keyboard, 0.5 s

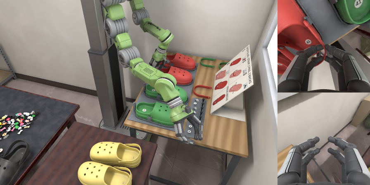R 204 696 500, 43 61 -66, -87 8 -49, 21, tips 18 -19 147, 18 19 147, -18 19 147, -18 -19 147. L 91 804 1168, -22 97 11, -83 -13 -54, 0, tips 19 8 145, 18 -7 146, -18 -8 146, -18 8 146. Base. Camera 898, -2 66 75, 100 3 0

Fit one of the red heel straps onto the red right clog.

L> f16 thumb -1 5 4 index 1 -7 6 middle 1 -7 6 ring 1 6 6
